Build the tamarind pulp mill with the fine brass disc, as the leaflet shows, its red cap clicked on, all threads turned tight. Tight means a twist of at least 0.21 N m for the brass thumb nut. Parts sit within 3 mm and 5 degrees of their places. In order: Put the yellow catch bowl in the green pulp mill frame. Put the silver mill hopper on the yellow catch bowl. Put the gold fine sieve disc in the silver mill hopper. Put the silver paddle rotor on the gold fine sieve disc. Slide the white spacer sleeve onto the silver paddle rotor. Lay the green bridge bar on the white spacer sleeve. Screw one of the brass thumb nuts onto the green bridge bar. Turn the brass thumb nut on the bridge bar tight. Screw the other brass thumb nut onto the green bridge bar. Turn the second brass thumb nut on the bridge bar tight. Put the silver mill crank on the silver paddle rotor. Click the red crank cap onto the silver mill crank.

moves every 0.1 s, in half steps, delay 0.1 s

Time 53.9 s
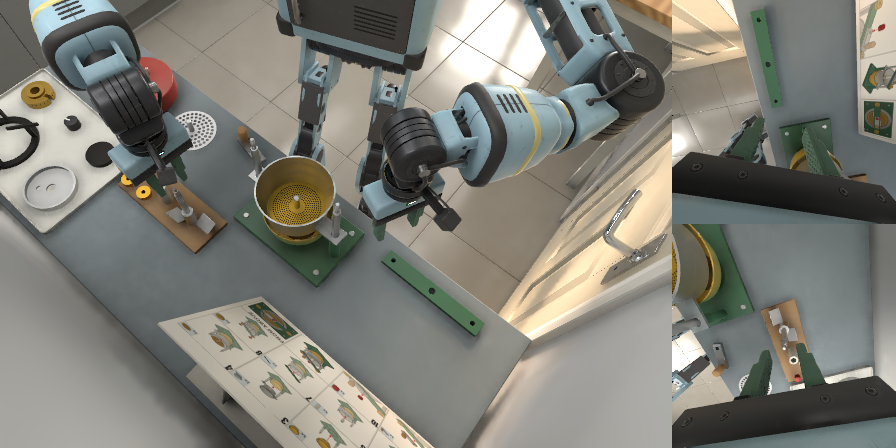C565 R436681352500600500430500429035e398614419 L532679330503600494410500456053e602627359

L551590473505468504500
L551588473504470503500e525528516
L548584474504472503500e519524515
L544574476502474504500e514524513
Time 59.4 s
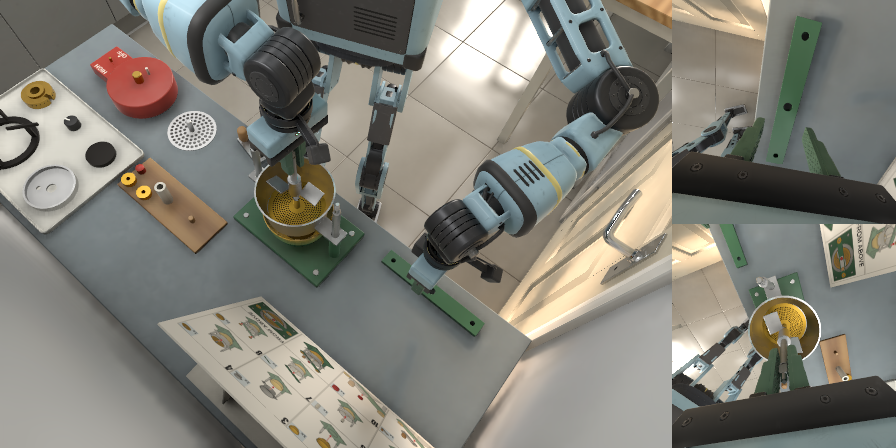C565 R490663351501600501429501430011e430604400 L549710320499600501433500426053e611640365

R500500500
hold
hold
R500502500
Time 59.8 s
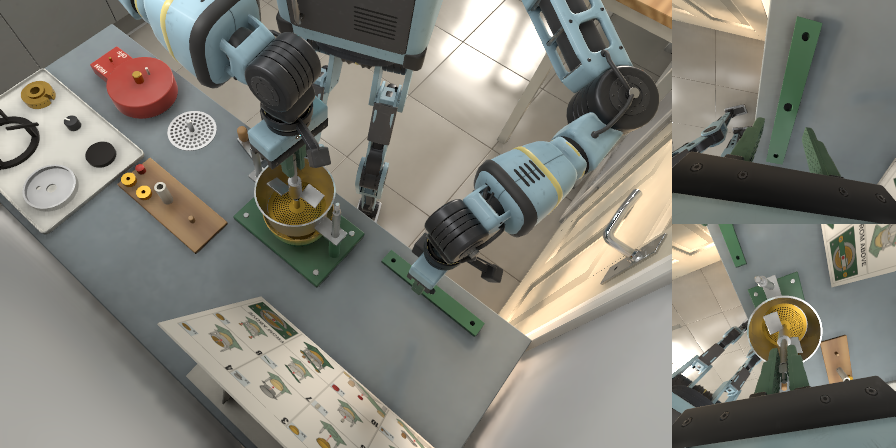C565 R490664351501600501429501430011e430604400 L549710320499600501433500426053e611640365

R500508500
R500510500
R500510500498500501500
R501510502
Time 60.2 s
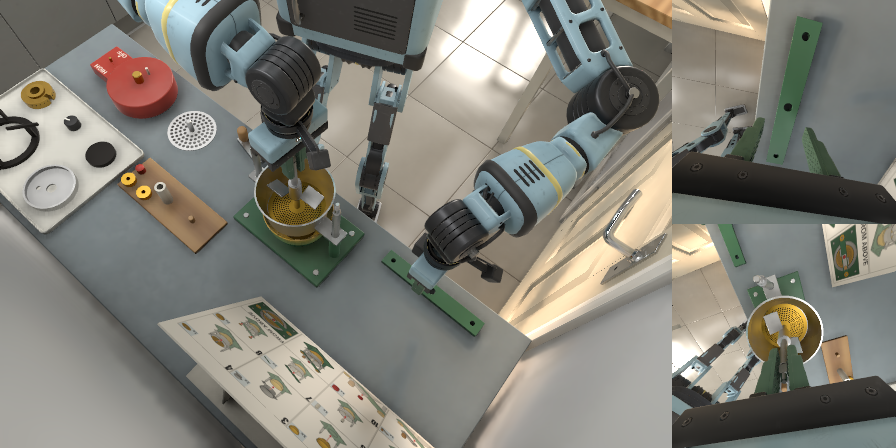C565 R490666351501600501429501430011e430605400 L549710320499600501433500426053e611640365

R501510502
R500510500
R500510500
R498510501
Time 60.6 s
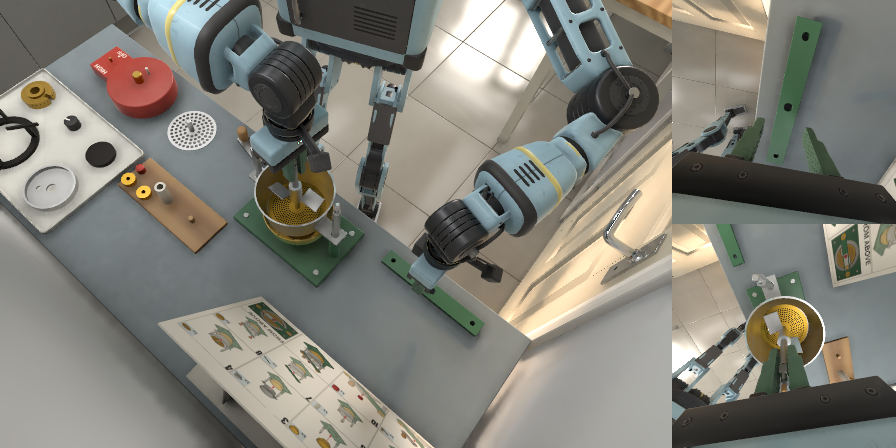C565 R490668351500600500429500430011e430606400 L549710320499600501433500426053e611640365

R500510500
R500510500
R500510500
R500510500
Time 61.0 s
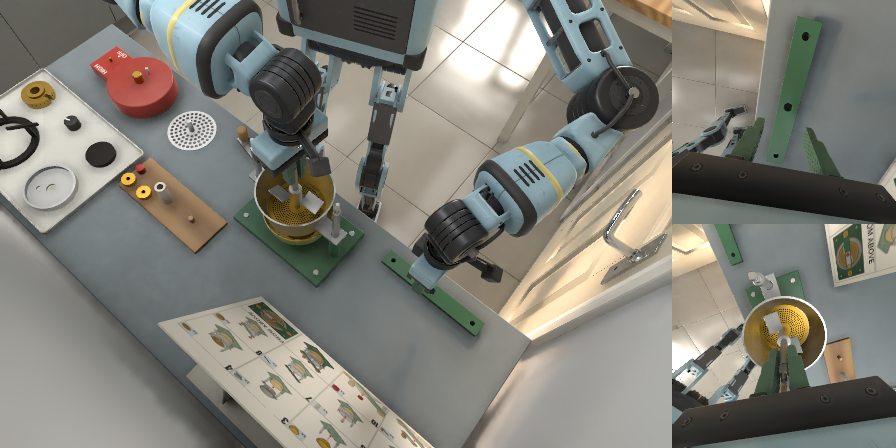C565 R490671351500600500429500430011e430607400 L549710320499600501433500426053e611640365

R500510500
R500510500
R500510500
R500510500
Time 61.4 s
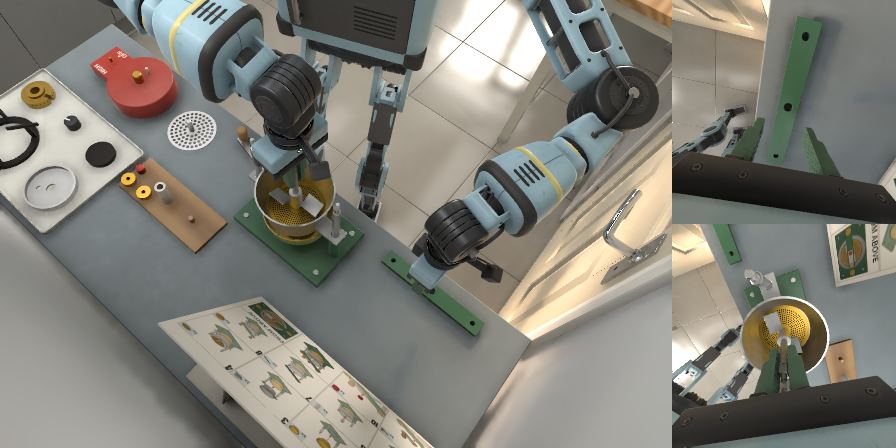C565 R490673351500600500429500430011e430609399 L549710320499600501433500426053e611640365

R500510500
R500510500
R500510500
R500508500
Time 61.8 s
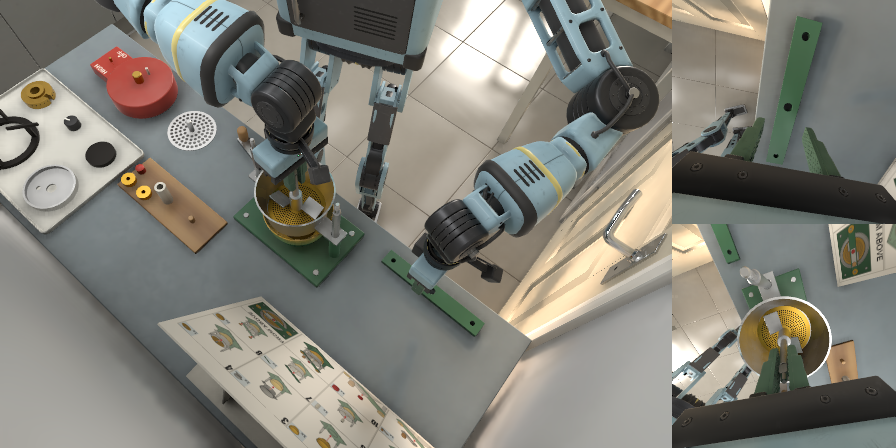C565 R490676351500600500429500430011e430610399 L549710320499600501433500426053e611640365

R500504500
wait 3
R500500500
hold
hold
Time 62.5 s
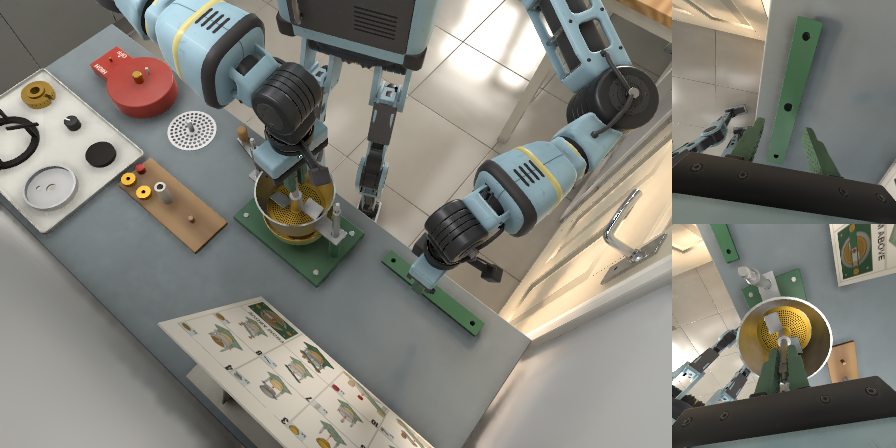C565 R490676351500600500429500430011e430611399 L549710321499600501433500426053e611640365

hold
R500498500
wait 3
R500500500500500500514
hold
hold
